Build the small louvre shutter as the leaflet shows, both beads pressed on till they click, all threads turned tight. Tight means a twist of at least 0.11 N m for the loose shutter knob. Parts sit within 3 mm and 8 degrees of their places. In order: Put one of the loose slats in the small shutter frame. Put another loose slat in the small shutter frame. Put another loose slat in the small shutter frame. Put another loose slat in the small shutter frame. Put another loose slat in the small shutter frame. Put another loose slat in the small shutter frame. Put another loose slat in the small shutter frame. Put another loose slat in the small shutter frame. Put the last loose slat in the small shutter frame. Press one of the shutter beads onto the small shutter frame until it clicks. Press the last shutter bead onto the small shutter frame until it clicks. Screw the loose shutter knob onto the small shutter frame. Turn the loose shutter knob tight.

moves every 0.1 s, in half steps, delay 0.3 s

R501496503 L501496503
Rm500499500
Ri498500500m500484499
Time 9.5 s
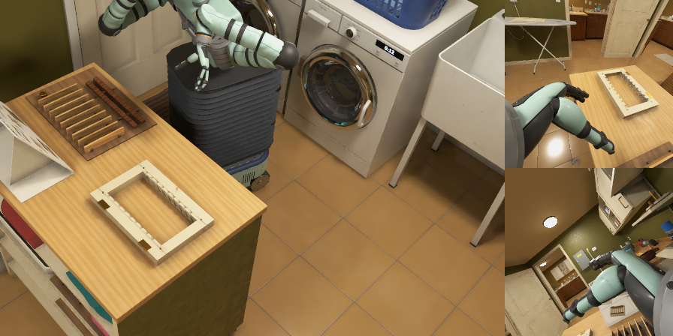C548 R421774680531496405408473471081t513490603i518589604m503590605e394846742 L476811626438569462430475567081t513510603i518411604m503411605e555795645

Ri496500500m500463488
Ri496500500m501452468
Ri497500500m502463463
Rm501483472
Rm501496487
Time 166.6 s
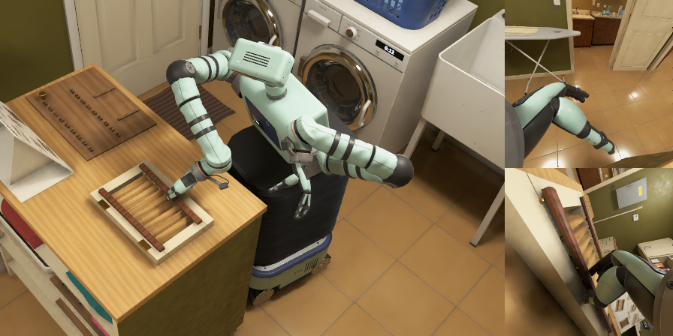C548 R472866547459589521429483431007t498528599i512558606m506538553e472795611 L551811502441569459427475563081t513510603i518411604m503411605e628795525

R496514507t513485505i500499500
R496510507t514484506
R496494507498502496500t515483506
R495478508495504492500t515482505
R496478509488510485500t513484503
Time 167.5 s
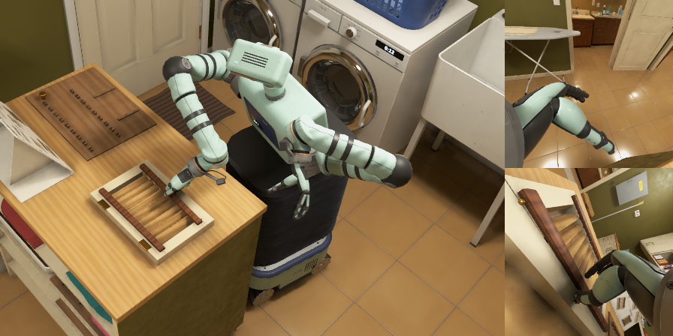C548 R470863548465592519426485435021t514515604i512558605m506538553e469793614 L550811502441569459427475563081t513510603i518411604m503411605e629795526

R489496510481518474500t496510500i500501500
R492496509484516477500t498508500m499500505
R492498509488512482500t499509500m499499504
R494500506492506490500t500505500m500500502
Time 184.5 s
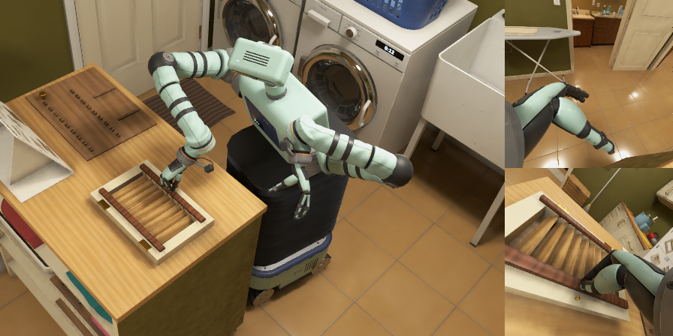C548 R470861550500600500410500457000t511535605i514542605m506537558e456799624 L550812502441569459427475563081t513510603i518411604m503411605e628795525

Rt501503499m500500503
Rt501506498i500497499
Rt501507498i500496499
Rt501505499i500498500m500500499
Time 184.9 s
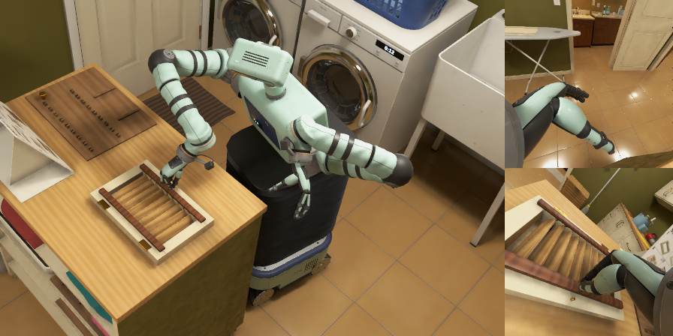C548 R470858550500600500410500457000t512534605i514543605m505537560e457796625 L551811502441569458427475563081t513510603i518411604m503411605e629795526

Rt501506499i500498499m500500499
R501498503i500497499
Rt501504499i501499500
Rt501503499i501500500m500500501
Rt501504498i501499499
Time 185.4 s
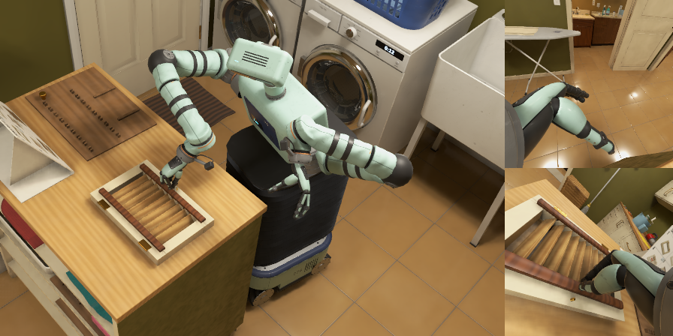C548 R470858550500600500410500457000t512534605i514543605m505537560e457796625 L551811502441569459427475563081t513510603i518411604m503411605e629795526

Ri500498499
hold
Rt501503499i499500500
hold
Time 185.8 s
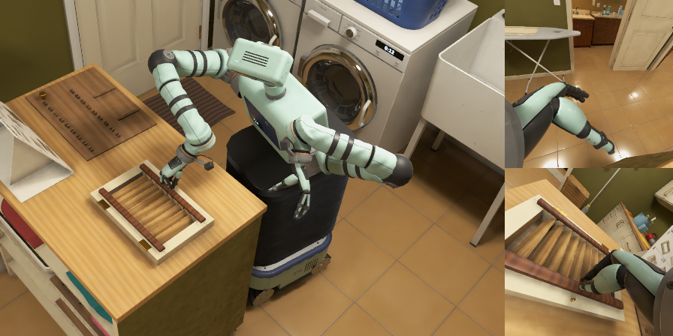C548 R470858550500600500410500457000t512534605i515543605m505537561e457797625 L551811502441569459427475563081t513510603i518411604m503411605e629795526

Rt501505498i501499499
Rt501506498i501497499m500500499
Rt501504499i501500500
Rt500494501i500510502m500500508
Rt500478502i500526503m499507527
Rt499467501i503539500m499531542
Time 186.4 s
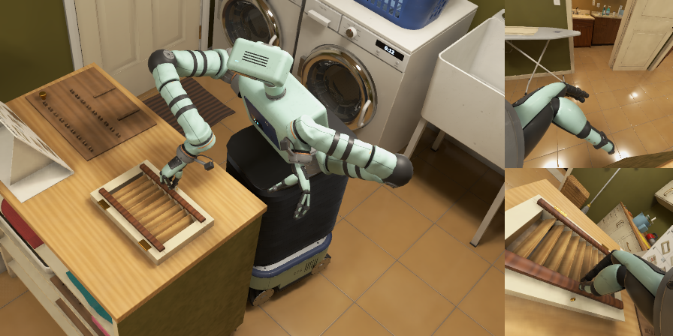C548 R470858550500600500410500457000t512534604i515542605m505537561e457797625 L551811502441569459427475563081t513510603i518411604m503411605e629795526

Rt501464499i504537498m500549536
Rt501473497i505524497m501542519
Rt501483496m501524503
Rt500492498i502509497m501512499
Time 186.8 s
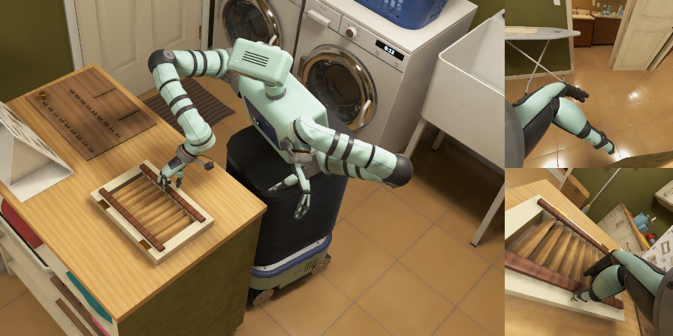C548 R470858550500600500410500457036t511511607i516569608m504551596e457797625 L551811502441569459427475563081t513510603i518411604m503411605e629795526

hold
Ri500504499
R495486508500502500500t500507501i500496500m500493500
R484468518500504500500t500512501i500490500m500488500
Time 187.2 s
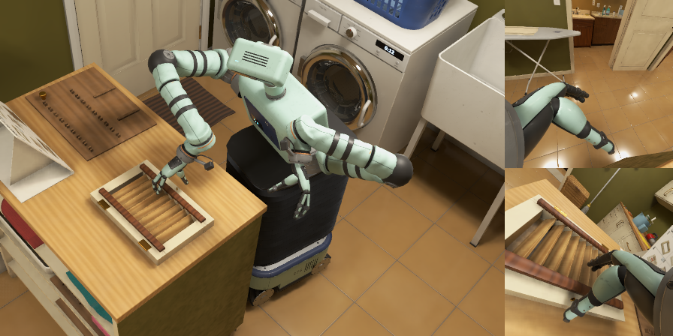C548 R470858550500600500410500457081t513490603i520586605m505587605e457797625 L551811502441569459427475563081t513510603i518411604m503411605e629795526

R463464536500508500500t500512501i500488500m500488500
R437474557500512500500t500513500i500489500m500488500
R421488571500516500500i500495500e461502572
R416496574500516500500m500497500e461510575
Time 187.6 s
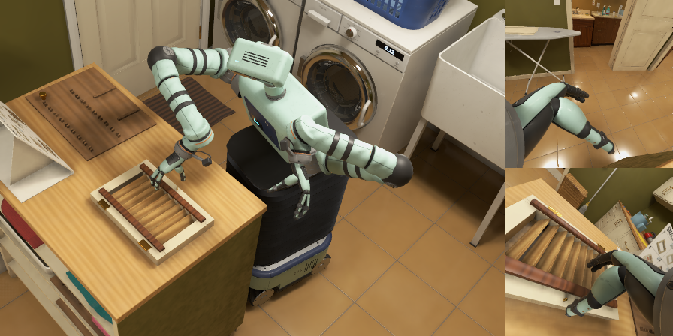C548 R467854552500600500409500459070t513498604i520579606m505580605e457795627 L551811502441569459427475563081t513510603i518411604m503411605e629795526

R417498573500516500500i500498500m500498500
R417500573502518501500t500504500i500495500m500496500
R417498573502518501500t500502500i500499500m500499500
R417498573500516500500t500507500i500498500m500497499
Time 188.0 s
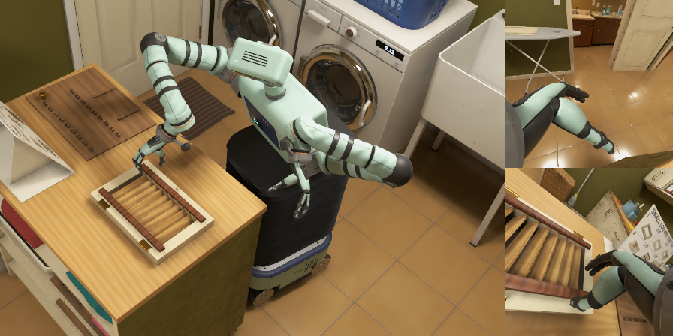C548 R450852567500600499405500469052t513508604i520572605m505572605e449794642 L551811502441569459427475563081t513510603i518411604m503411605e629795525

R417500573500516500500t500501500m500499500
R416500574502518501500t500504500i500497500m500497500
R417498573502518501500t500499500i500498500m500499500
R418498571500516500500t500499500
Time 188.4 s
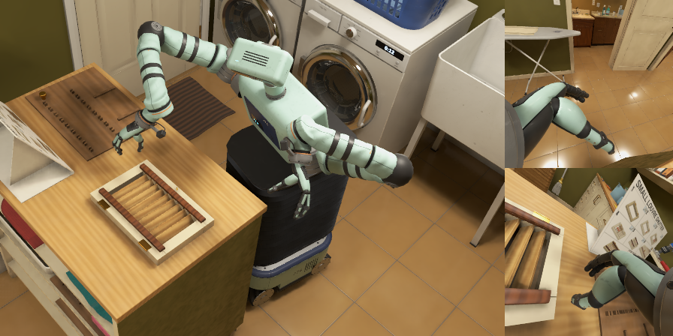C548 R432853583500600499402500482045t513512604i520570605m505569605e445795659 L551811502441569459427475563081t513510603i518411604m503411605e629795526

R419500574500516500500
R419498574502516501500
R418498571502516501500
R418500571499518502500
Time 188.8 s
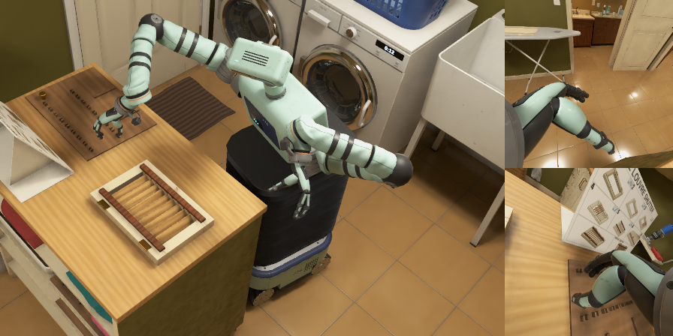C548 R413853598501600500400501495043t513512604i520568605m505567605e444797673 L551811502441569459427475563081t513510603i518411604m503411605e629795526

R417498573499518502500
R417498573501516503500
R418498571501516503500
R421498571500516500500
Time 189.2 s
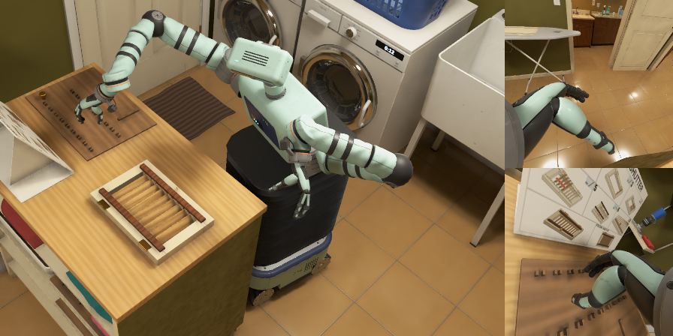C548 R395854614501600499400501508043t513512604i520568605m505567605e444800683 L551811502441569459427475563081t513510603i518411604m503411605e629795526

R420498572500516500500
R418498571501518503500
R418498571501518503500
R419498569501516503500
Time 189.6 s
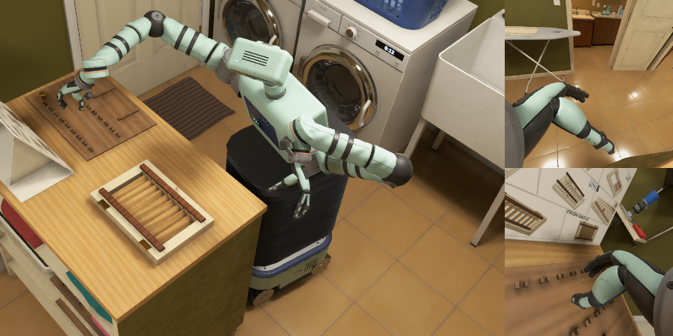C548 R376854630501600500402501520043t513512604i520568605m505567605e444803686 L551811503441569459427475563081t513510603i518411604m503411605e629795526

R419502569501516503500
R419512567501516503500
R435524553501512503500
R462536533501508503500
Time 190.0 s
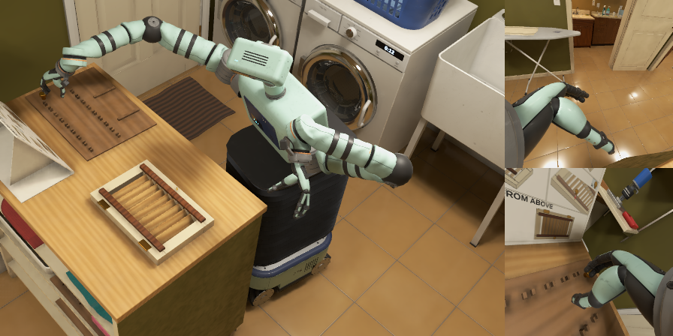C548 R358854646501600500405501532043t513512604i520568605m505567605e442807683 L551811503441569459427475563081t513510603i518411604m503411605e629795526

R483532515
hold
hold
R506496499
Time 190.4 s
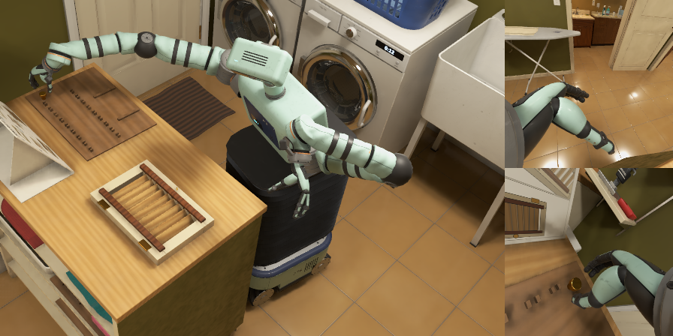C548 R346861656501600500408501540043t513511604i520568605m505567605e438815673 L550811502441569459427475563081t513510603i518411604m503411605e629795526

hold
hold
hold
hold
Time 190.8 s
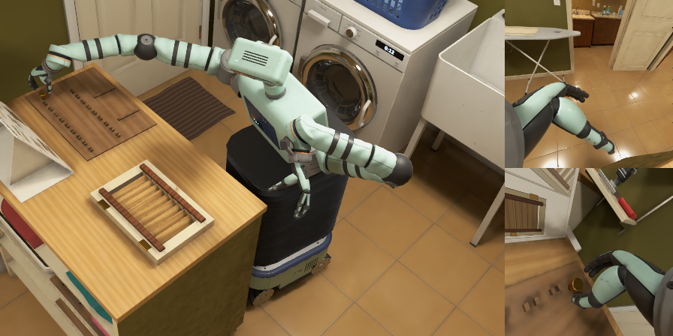C548 R345862657500600500408500540043t513511604i520568605m505567605e438817672 L551811503441569458427475563081t513510603i518411604m503411605e629795526

R506496499
R507494497
hold
hold
R502516501t500501500i500498500m500499500
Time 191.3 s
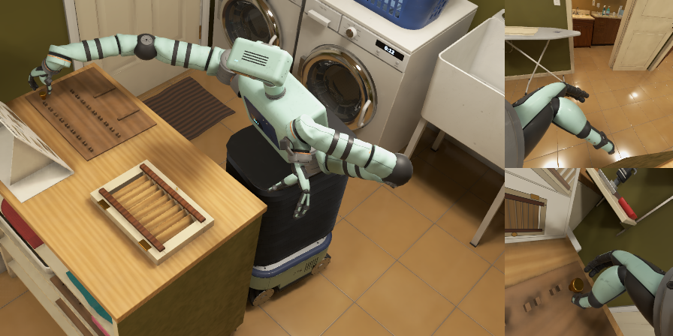C548 R345862656500600500408500540043t513511604i520568605m505567605e438817672 L551811503441569459427475563081t513510603i518411604m503411605e629795526

R501532503t500505500i500495500m500495500
R502522501
Ri500495500m500495500
Rt500504500i500495500m500495500
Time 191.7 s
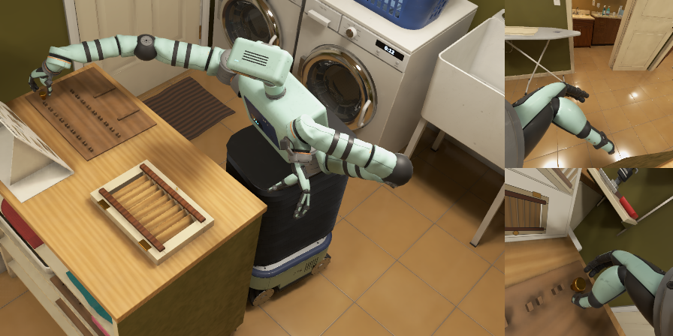C548 R345864656500600500408500540043t513512604i520567605m505567605e438818672 L551811503441569458427475563081t513510603i518411604m503411605e629795526

Rt500504500i500495500m500495500
Rt500504500i500495500m500495500
R503498502t500504500i500495500m500495500
Rt500504500i500495500m500495500
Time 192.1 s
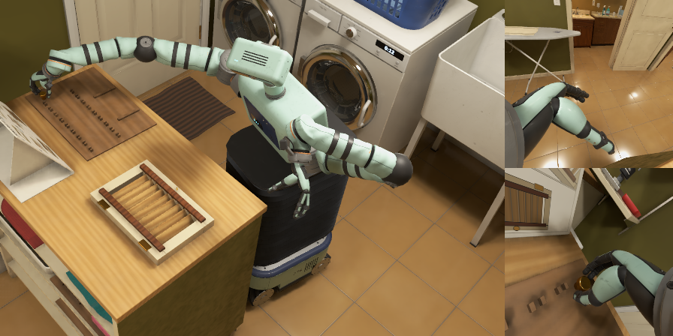C548 R345866656500600500408500540031t513517604i520560605m505560605e438819672 L551811503441569459427475563081t513510603i518411604m503411605e629795526

Rt500504500i500494500m500495500
Rt500504500i500494500m500495500
R504492500t500502499i500498499m500499499
R504474500t501508498i499497499m500498499
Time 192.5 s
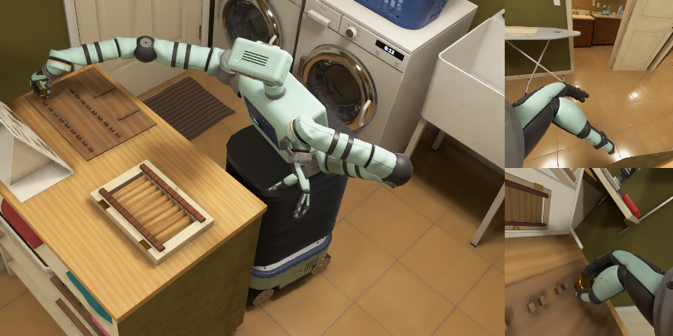C548 R345867656500600500408500540021t513521604i520555606m505555605e438819671 L550811503441569459427475563081t513510603i518411604m503411605e629795526

R507452500t501514496i499496498m500496498
R524436489499492502500t501514496i499494498m500495498
R544434476500480500500t501514497i499492498m500494498
R564456467500472500500m500493498
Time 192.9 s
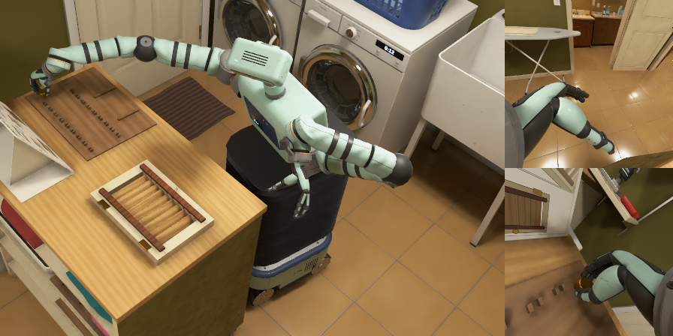C548 R345863656500600500408500540019t513522604i520553606m505553605e438818671 L550811503441569458427475563081t513510603i518411604m503411605e629795526

R575482458498466499500
R579496456498464499500
R577498454499464497500
R578498453499464497500
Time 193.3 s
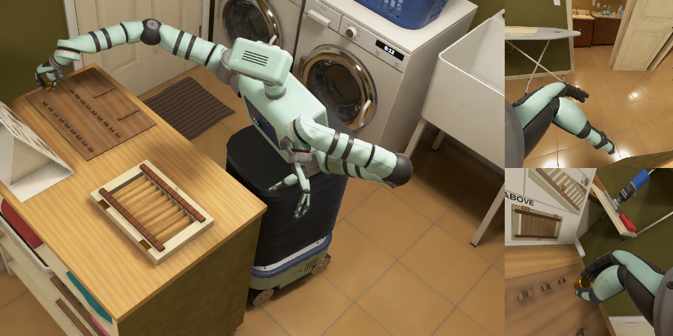C548 R355853650499600500403499525017t513523604i520553606m506553605e441809683 L551811503441569458427475563081t513510603i518411604m503411605e629795526

R580498454499462497500
R580498454499462497500
R579498456498464499500
R577498454498464499500
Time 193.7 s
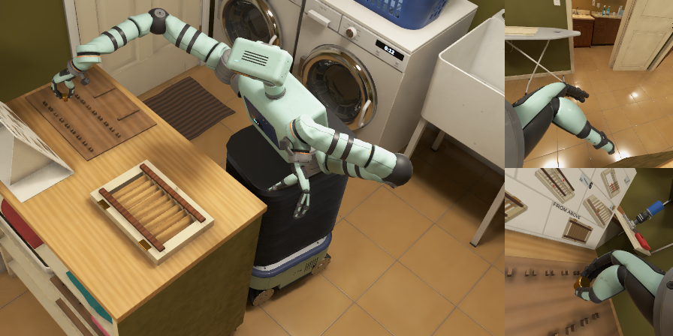C548 R372853640499600500400499498017t513523605i520553606m506553605e446806695 L550811502441569459427475563081t513510603i518411604m503411605e629795526

R578498453499462497500
R578498453499462497500
R577498454499464497500
R578498453499464497500
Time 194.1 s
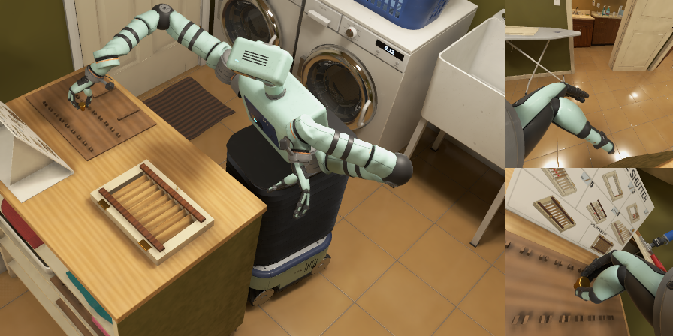C548 R388853630499600500405499470017t513523605i520553606m506553605e449805701 L551811503441569458427475563081t513510603i518411604m503411605e629795526

R580498454498462499500
R580498454498462499500e500490493
R577498454499464497500e496492488
R577498454499464497500e492496483
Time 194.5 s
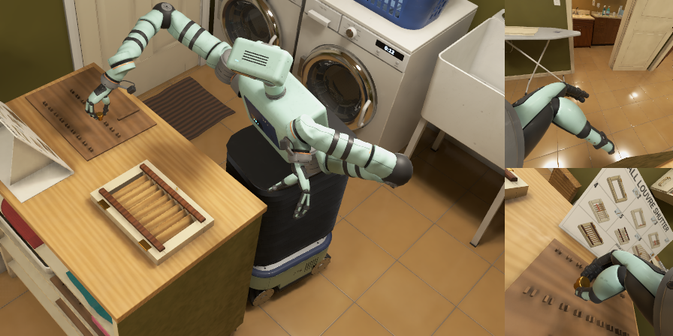C548 R405853620499600500416500445017t513523605i520553606m506553605e450805703 L551811503441569458427475563081t513510603i518411604m503411605e629795525

R573498457500464500500
R561498465500472500500
R542498475499480497500
R522498488499488497500
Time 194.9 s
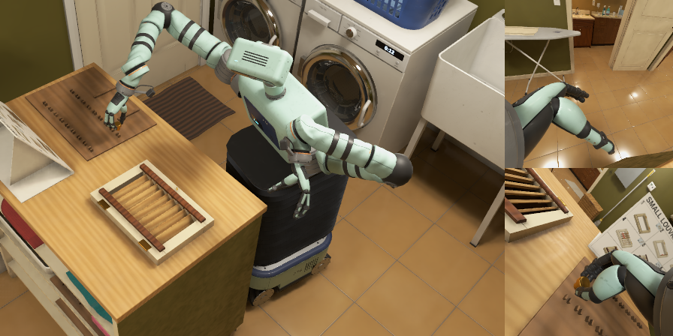C548 R421854610499600500434500425017t513523605i520553606m506553605e450803701 L551811502441569458427475563081t513510603i518411604m503411605e629795526

R508498498
hold
hold
hold
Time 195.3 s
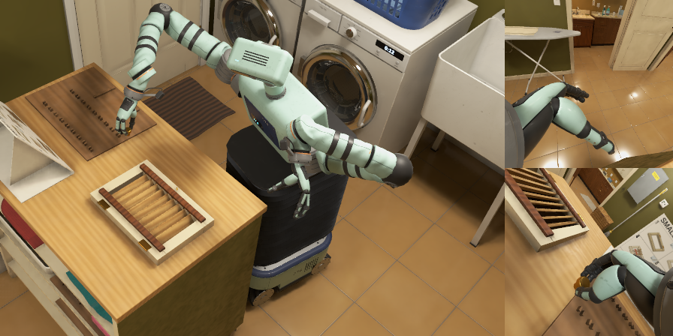C548 R429854605500600500444500417017t513523605i520553606m506553605e449803698 L551811502441569459427475563081t513510603i518411604m503411605e629795525

hold
hold
R499498502
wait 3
R503490502499500502500 L503492502e502488508
R503474502e499496502 L505478503499500502500e511458531
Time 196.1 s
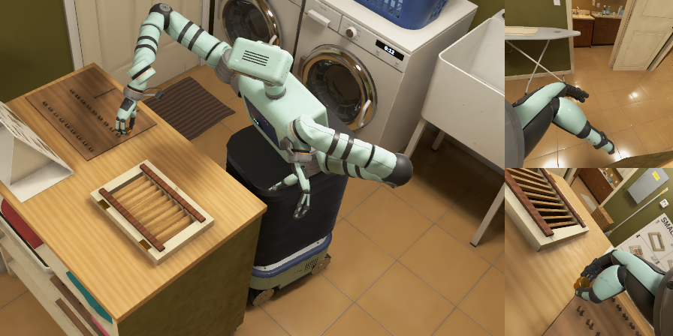C548 R428854605500600500444500417017t513523605i520553606m506553605e449803698 L551811502441569459427475563081t513510603i518411604m503411605e629795525

R505458503499500502500e502484501 L508460505e517428544
R504446505e504470500 L507446507499500502500e513414542
R504440505e504468498 L507442504e507412538
R502450501e505468496 L502452501e503422525
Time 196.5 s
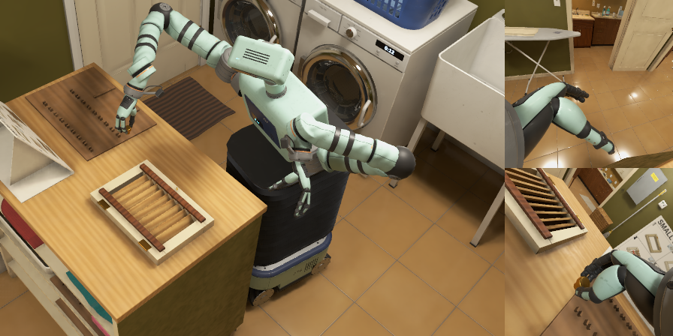C548 R428850605500600500444499417017t513523605i520553606m506553605e449803699 L551808502441569458427475563081t513510603i518411604m503411605e630791529

R498460499e505468496 L498460499e500432514
R499462497e505470496 L499462497e500436512
R500462500e507468497 L500460500e500436512
R502464501e507468497 L502462501e498436511
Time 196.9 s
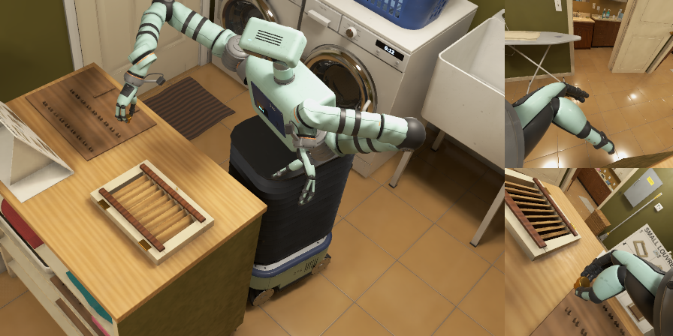C548 R429839606499600499444499417017t513523605i520553606m506553605e451795699 L552797503440568458427475563081t513510603i518411604m503411605e633773538

R501464503e505470496 L502464501e497434512
R500472500e503474495 L500470500e493434510
Re502486494 L498482499501500498500e490446508
R500498500501500498500 L498496499e491472506
